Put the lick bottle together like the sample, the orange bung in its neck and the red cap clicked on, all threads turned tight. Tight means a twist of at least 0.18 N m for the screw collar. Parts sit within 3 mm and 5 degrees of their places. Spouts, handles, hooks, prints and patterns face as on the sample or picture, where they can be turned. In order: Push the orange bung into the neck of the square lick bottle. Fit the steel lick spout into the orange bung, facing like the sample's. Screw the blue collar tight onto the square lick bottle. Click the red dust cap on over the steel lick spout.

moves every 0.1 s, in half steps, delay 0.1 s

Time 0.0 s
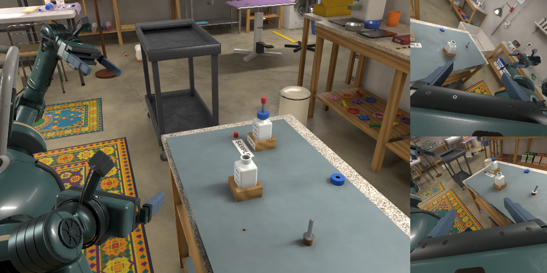C530 R461592369520541589597505476110e475635292 L427573475575537445458464417110e346616515

hold
R500494500 L500494500
R500482500e500480500 L500480500e502482500
R500464500e500464500 L500464500e502464500
R500450500e500450498 L500450500e502452500
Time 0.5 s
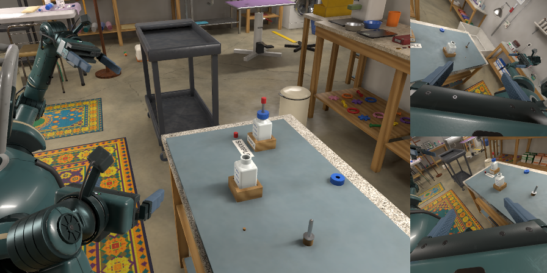C530 R461588369519541589597505476110e475630291 L427569475575537445458463417110e346612515

R500450500e499448496 L500450500e506452501
R500454500e499452498 L500454500e504456501
R500460500e499462504 L500460500e496458499
R500474500e502478509 L500474500e488466497
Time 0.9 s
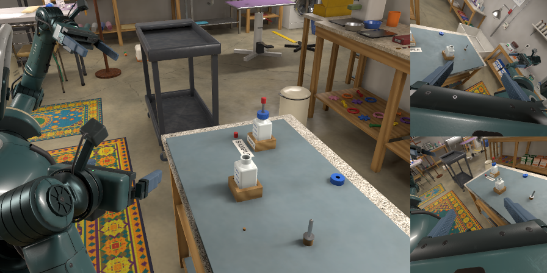C530 R461579369520541589597505476110e475622290 L427560475575537445458464417110e347605515

hold
hold
hold
L500500500
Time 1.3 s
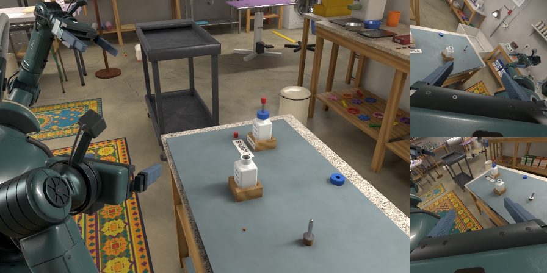C530 R461577369520541589597505476110e475620292 L427558475575537445458464417110e346601515

hold
B500501499
B501504494
B503508486
B505514477
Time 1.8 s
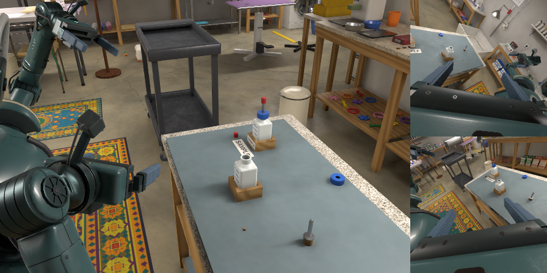C530 R461577369521541589597505475110e473620291 L429558476574537444456464418110e348601517

B507519470
B509523463
B510526457
B511530451
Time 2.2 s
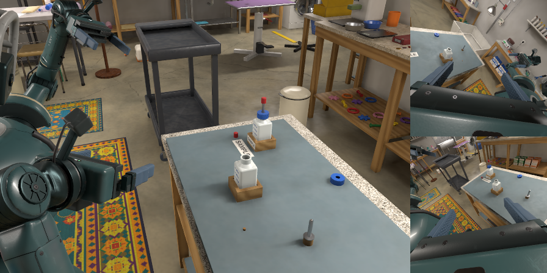C530 R459577370529541587594505466110e466620292 L436558479569537438449464422110e356601525

B512533446
B514535442
B515536439
B516538437
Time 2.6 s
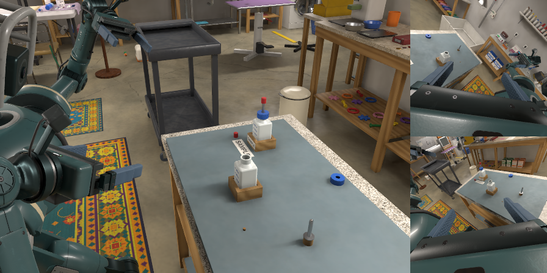C530 R454577373544541580586505450110e446620295 L452558485557537426436464432110e384601545

B515538436
B515538436
B515537437
B515536440
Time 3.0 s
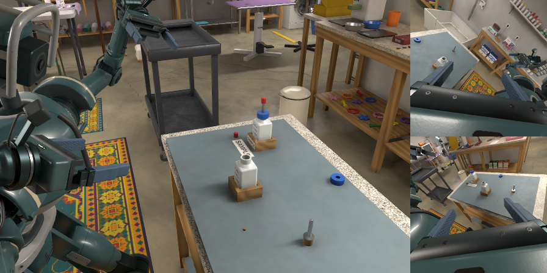C530 R451577376558541571576505435110e428620301 L468558487542537417425464445110e413601559

B513534444
B512532448
B511529453
B510525459
